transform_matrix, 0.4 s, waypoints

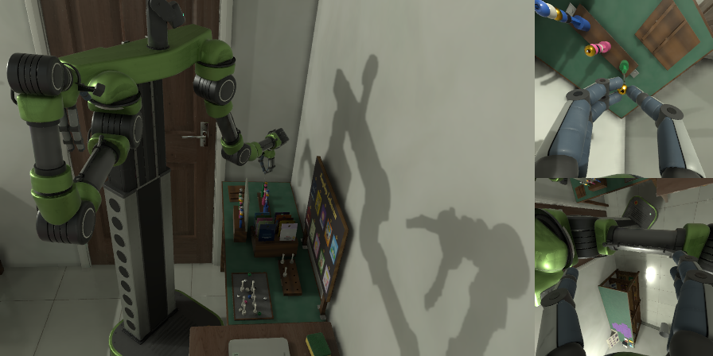R 188 -403 1669, -23 36 -90, 56 -71 -42, 126, tips 0 -75 146, 12 74 147, -12 74 147. L 44 713 907, 2 -4 -100, -98 19 -3, 5, tips 0 12 146, 12 -10 147, -12 -10 147. Base. Camera 1021 -940 2165, -42 71 -56, 83 55 9
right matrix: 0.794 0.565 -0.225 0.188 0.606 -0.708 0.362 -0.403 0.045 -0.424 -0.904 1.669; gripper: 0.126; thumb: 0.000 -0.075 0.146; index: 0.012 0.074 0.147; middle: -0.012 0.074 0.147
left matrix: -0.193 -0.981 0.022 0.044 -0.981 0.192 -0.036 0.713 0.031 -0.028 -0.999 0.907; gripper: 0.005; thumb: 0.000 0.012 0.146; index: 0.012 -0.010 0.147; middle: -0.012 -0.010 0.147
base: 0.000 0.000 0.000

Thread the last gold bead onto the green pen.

right matrix: 0.794 0.565 -0.225 0.188 0.606 -0.707 0.363 -0.403 0.046 -0.425 -0.904 1.669
left matrix: -0.193 -0.981 0.029 0.040 -0.981 0.192 -0.034 0.712 0.028 -0.035 -0.999 0.896; gripper: 0.000; thumb: 0.000 0.010 0.145; index: 0.012 -0.008 0.146; middle: -0.012 -0.009 0.147
